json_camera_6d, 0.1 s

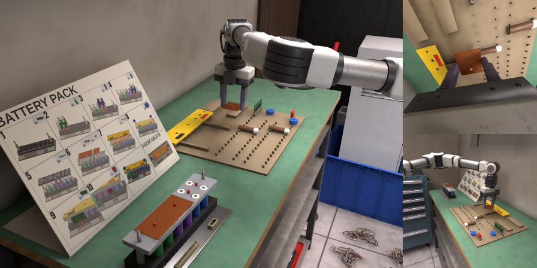R 97 -93 1212, -1 89 46, 88 22 -41, 53. Base. Camera 557, 0 -89 -45
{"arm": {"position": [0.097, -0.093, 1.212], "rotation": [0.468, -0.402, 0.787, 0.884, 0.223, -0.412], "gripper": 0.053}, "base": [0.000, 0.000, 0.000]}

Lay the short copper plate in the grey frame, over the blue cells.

{"arm": {"position": [0.078, -0.070, 1.144], "rotation": [0.468, -0.400, 0.788, 0.884, 0.217, -0.414], "gripper": 0.044}, "base": [0.000, 0.000, 0.000]}
